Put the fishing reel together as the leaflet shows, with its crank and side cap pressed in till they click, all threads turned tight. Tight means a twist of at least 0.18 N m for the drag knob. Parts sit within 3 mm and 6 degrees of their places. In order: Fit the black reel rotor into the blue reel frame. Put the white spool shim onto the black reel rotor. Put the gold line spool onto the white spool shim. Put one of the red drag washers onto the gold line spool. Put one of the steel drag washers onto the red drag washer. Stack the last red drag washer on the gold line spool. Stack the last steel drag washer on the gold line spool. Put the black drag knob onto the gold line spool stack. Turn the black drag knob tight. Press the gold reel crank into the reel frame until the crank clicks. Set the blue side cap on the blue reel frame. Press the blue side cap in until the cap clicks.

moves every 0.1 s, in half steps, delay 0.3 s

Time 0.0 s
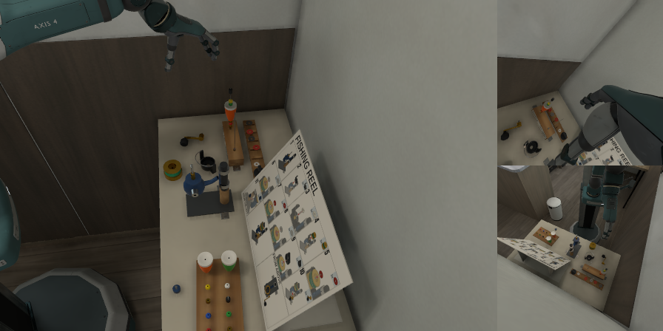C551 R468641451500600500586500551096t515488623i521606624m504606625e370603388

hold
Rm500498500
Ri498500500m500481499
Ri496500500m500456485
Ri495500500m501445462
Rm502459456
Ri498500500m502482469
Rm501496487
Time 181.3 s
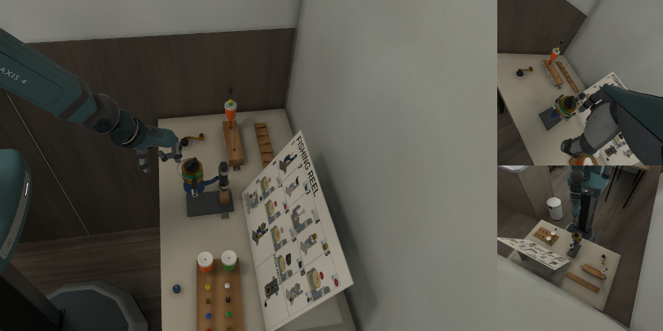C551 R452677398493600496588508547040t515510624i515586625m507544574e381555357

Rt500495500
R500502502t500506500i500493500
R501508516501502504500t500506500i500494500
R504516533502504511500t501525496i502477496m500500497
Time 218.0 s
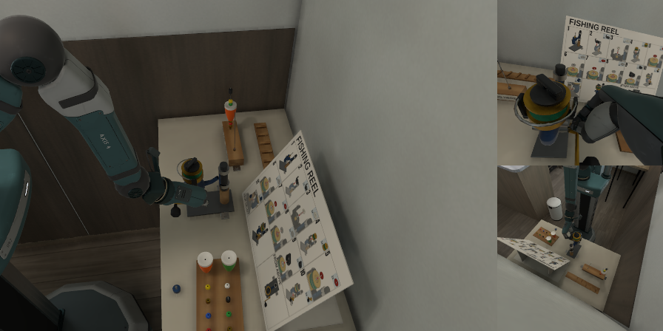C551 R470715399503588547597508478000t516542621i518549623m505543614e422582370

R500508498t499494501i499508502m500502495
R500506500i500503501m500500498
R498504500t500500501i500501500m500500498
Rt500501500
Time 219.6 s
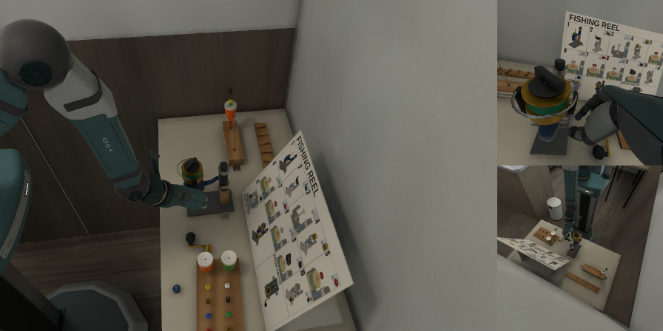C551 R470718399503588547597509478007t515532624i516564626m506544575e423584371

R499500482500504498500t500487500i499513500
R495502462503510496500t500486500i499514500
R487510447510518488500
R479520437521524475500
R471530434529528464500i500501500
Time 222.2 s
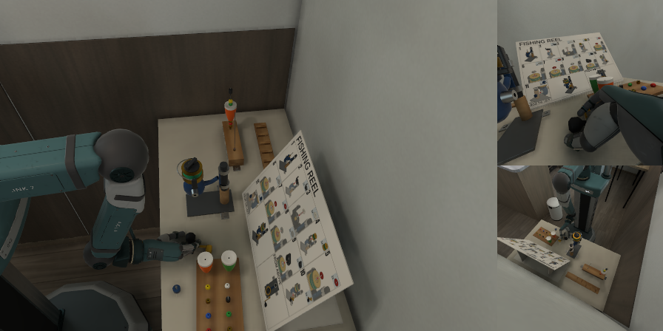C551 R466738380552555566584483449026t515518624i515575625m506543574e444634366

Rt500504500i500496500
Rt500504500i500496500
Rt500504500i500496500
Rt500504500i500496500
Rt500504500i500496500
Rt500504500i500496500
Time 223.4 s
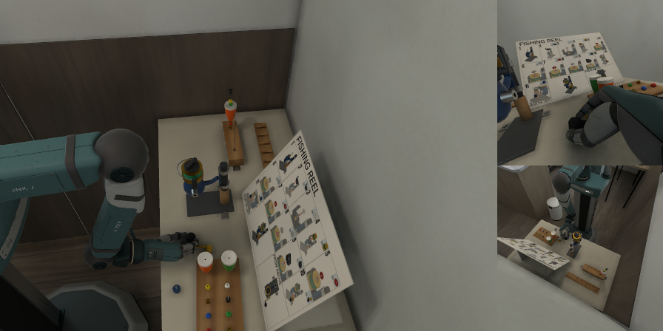C551 R466738380552555566584483449013t516527624i515567625m506543574e444634366

Rm500500497
Rm500500497
R500498500
R500488500498500500500m500500497
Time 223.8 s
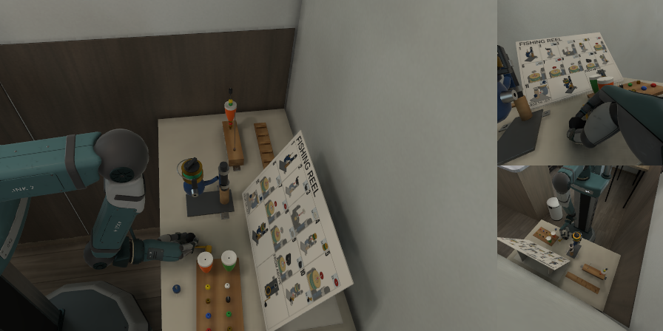C551 R466738380552555566584483449011t515528624i515565625m506543570e444634366

R500480500496498499500
R500478500486494498500m500500497
R498480502476490496500
R498482502471488493500
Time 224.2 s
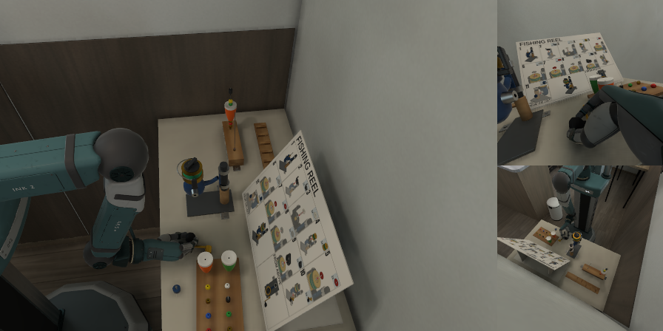C551 R466737380551555566584483449011t515528624i515565625m506544567e444633366

R498484500465486492500m500501499
R498486502459484491500
R498484502455480490500
R497484504453480490500
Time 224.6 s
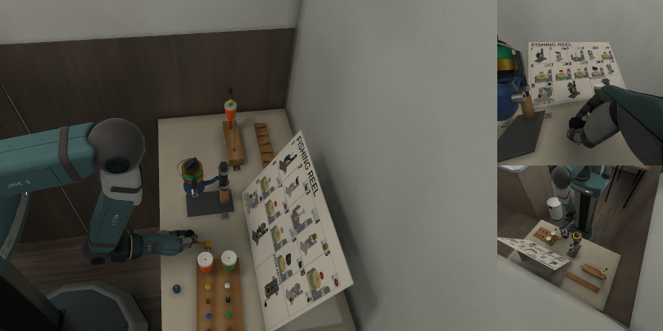C551 R465733380550563559586472457011t515528624i515565625m506544564e444627366

R495484503453480490500
R496484501453478490500
R496486501453478490500
R495488503453478488500
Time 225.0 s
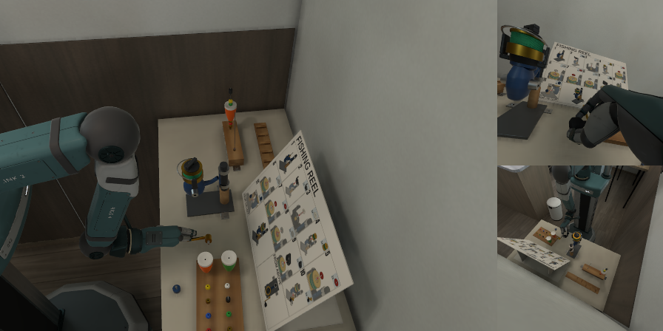C551 R465730380548577542588455482012t515528624i515565625m506544563e442620367

R495490503453478488500
R495492503453478488500
R496494501453478488500
R496494501453478488500
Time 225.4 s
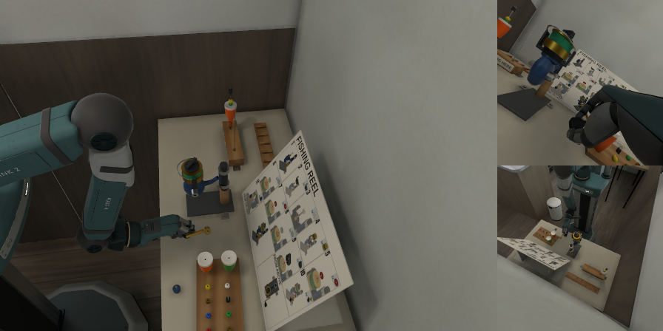C551 R464727379550584521584447514012t515528624i515565625m506544563e440614368

R496496501453476488500
R493498503454476486500
R494498501456476486500
R496500499456478486500
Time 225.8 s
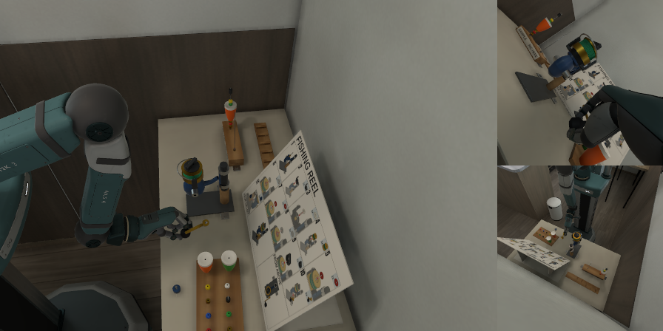C551 R463726379556583499574450546012t515528624i515565625m506544563e439611370

R496502499456478486500
R494504501454476486500
R494506501454476484500
R494506499456478484500
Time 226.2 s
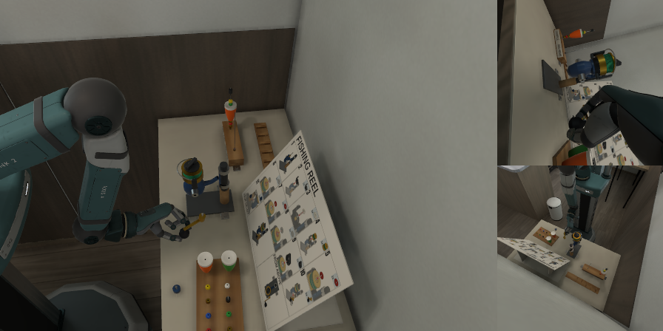C551 R462725378566573483559464573012t515528624i515565625m506544563e438610372

R494508497456478484500
R494508497454478484500
R494510497454478484500
R494512497454478484500
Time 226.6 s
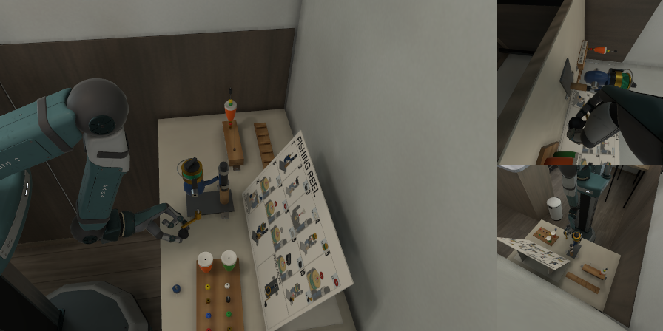C551 R462726378578556473541487590012t515528624i515565625m506544563e438613375

R495512495455478482500
R495512495455480482500
R495512495456480484500
R497512495458482484500
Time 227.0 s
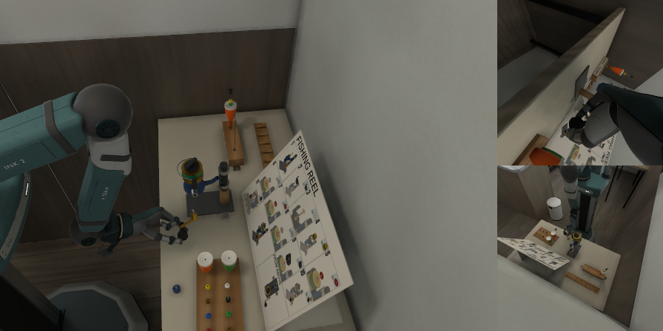C551 R461727377589535471525516595012t515528624i515565625m506544563e438618377

R497512495462484485500
R497512495475490490500
R498514498489496496500
R500516500496498499500
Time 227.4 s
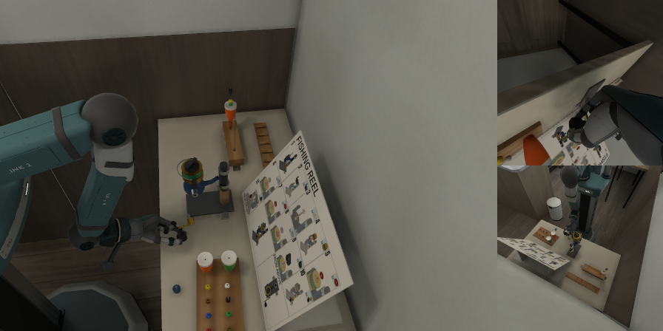C551 R460729376596514477515544588012t515528624i515565625m506544563e439624378

R500518500
R500510500500500500500
hold
hold
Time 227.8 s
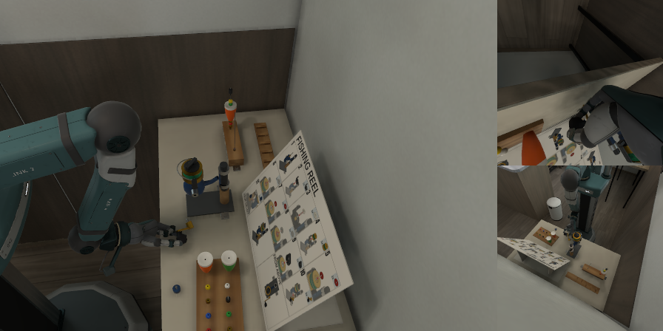C551 R460732376598507481513554583012t515528624i515565625m506544563e440629378

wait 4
Rt501510497i502490497
Rt500501500i500499500
Rt500498500i500502500
Rt500496500i500504500
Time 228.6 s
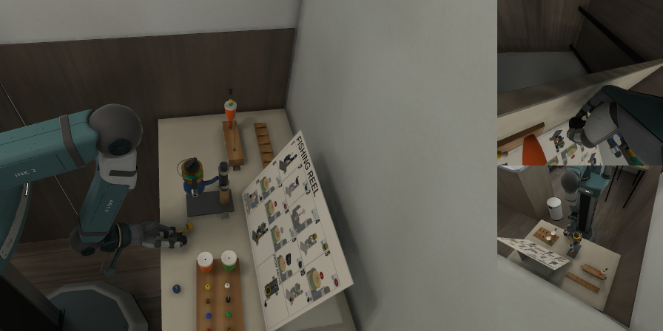C551 R460733376598507481513554583012t515528624i515565625m506544563e440630378

Rt500493500i500507500m500499503
Rt500493500i500508500m500500506
Rt500496500m500499507
Ri500502500m500500506
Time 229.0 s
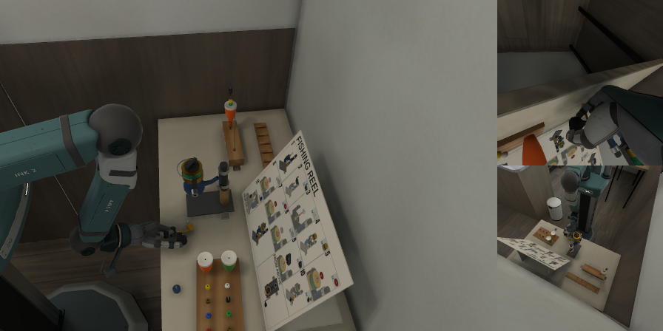C551 R460733376598507481513554583017t515524624i515569625m506544563e440630378

Rm500500505
R500498500i500499500
R496496501m500500502
R489494502500498500500
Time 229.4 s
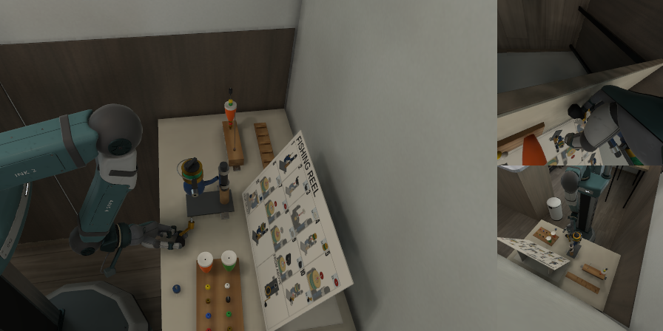C551 R460733376598507481513554583025t515519624i515575625m506543571e440630378

R483490503m500500501
R479486504500496498500
R477482504
R481474503500496500500i500499500
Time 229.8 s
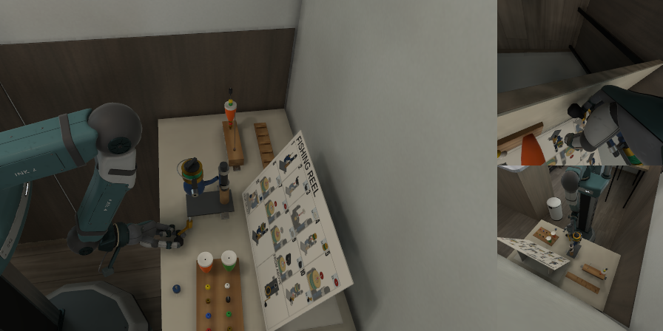C551 R458732377598507481512554583025t515519624i515575625m506544574e440630379

R487472502502498502500
R494474501506502503500
R498480502514508511500
R502488502527514519500
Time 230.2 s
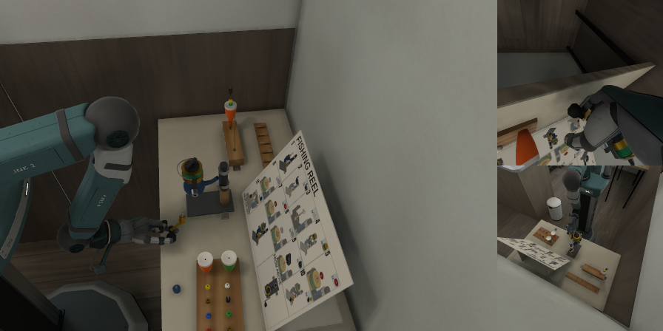C551 R454728377598507484510554584025t515519624i515574625m506544574e439627381

R508492503540522527500
R509496504549530535500
R513498504552534538500
R515500505554538538500
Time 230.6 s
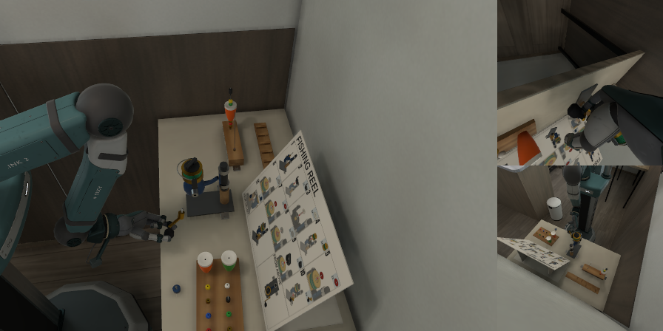C551 R454725378595520478511542590025t515519624i515574625m506544574e438620380

R517498507553540536500
R517498509553542536500i499500500
R519496509553542536500
R521496510551544533500
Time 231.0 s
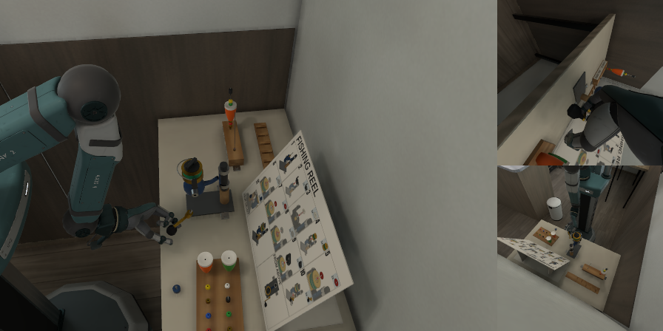C551 R456726378577556470530510595025t515519624i515574625m506544574e435607377

R521494510549546533500
R520494512549548533500
R520494512549548531500i501500500
R521496510547550531500
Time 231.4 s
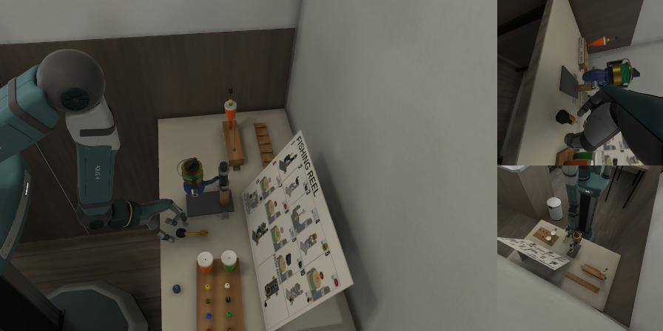C551 R459726380553581475556489582025t515519624i515574625m506544574e432598373

R521496508545552530500
R519498505545552530500
R517500505544554528500
R515502505542554528500
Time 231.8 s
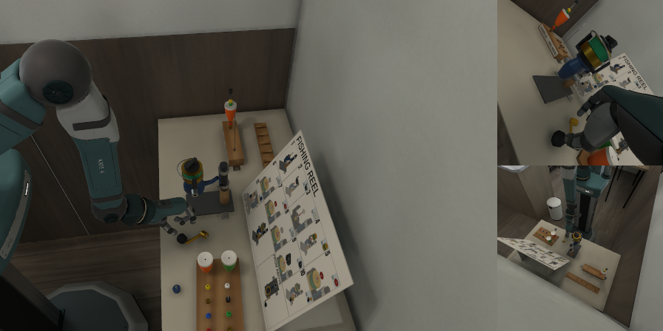C551 R462726383525597493585481550025t515519624i515574625m506544574e429591370

R514504502537548523500
R510506500529540517500
R506510499520528514500
R502516498511516508500
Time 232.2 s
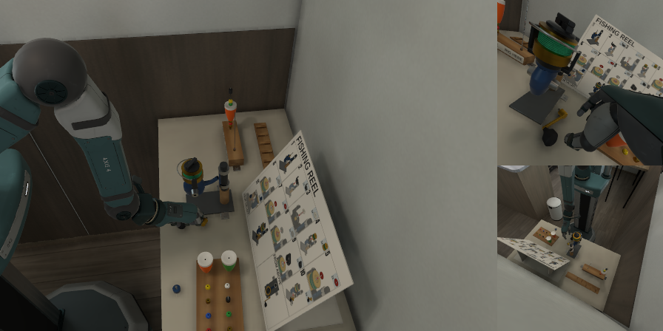C551 R466726386505597523600495502025t515519624i515574625m506544574e428589368

R502514498
hold
hold
hold
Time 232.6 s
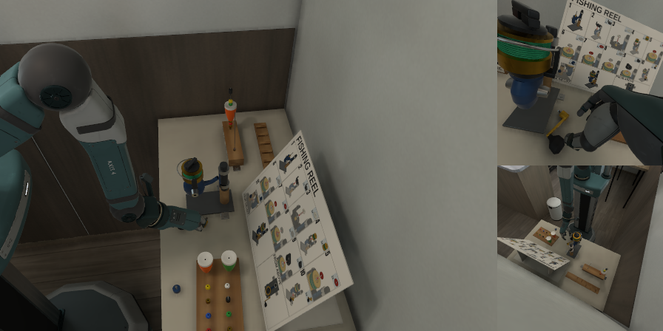C551 R467729386502594535599504484025t515519624i515574625m506544574e430591367

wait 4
R494500499504504503500
R488500500509510506500
R477506502515520509500
R468516507521526510500
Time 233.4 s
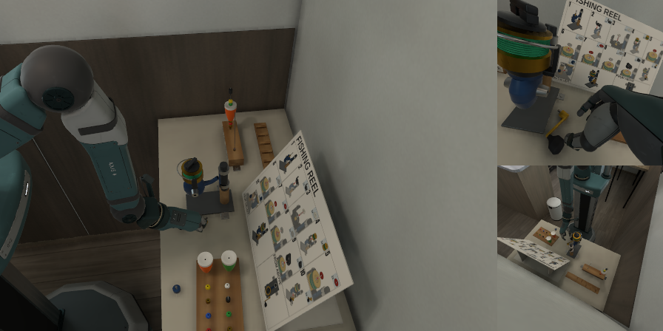C551 R467729386502594535599504484025t515519624i515574625m506544574e430592367

R470528511519522509500
R479534515513514508500
R491532517
R497526516502500500500
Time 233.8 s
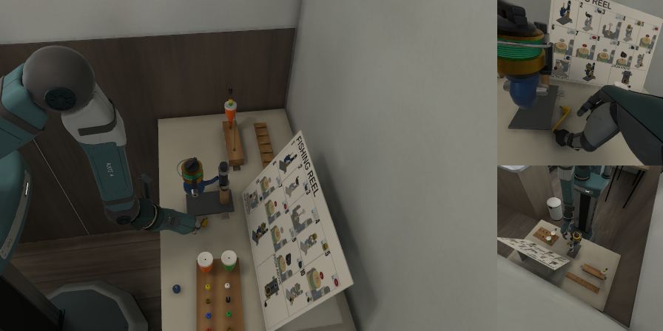C551 R463730387502590543596510474025t515519624i515574625m506544574e431593368

R499514508500498500500
R500504502
hold
hold
